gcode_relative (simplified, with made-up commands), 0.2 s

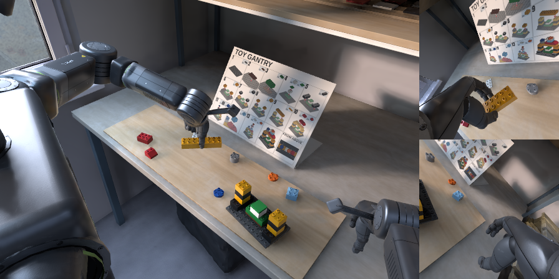R 583 -206 89, 0 0 -100, 83 55 0, 54, tips 14 12 124, 23 80 125, 6 81 125, -10 40 66, -21 39 59. L 458 277 109, 0 0 -100, -54 -84 0, 26, tips 15 -25 124, 23 -66 125, 6 -66 125, -10 -42 56, -22 -41 52. Base. Camera 73 -343 705, 43 64 -63, 83 -56 0

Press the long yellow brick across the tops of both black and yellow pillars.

T1 G91 G1 X0.0 Y0.0 Z0.0 A0.0 B0.0 C0.0 S53.6
T2 G91 G1 X0.4 Y-37.7 Z6.5 A0.2 B0.0 C-8.0 S11.6
